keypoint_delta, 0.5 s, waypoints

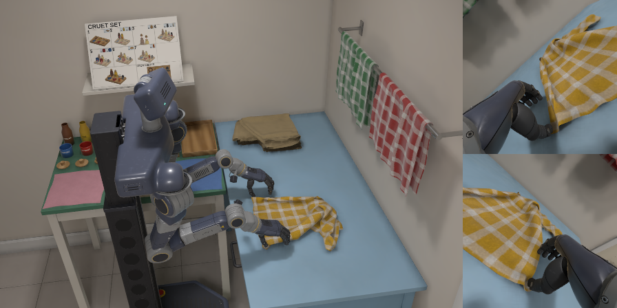R 108 1315 1309, 19 98 5, 95 -20 23, 56, tips 15 11 125, 21 82 126, 4 82 125, -13 82 121, -28 84 109. L 73 1315 1601, 20 98 0, -98 20 -2, 57, tips 16 -10 124, 20 -82 126, 4 -82 125, -13 -82 122, -28 -84 110. Base. Camera 2117, -3 57 82, 100 4 0

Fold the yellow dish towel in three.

R497503490515497503478506494t500514498i500493499m500495499r500493500l500494500 L493504520490499500500501501t497502500m500499500r500501500l500500500 B500500500
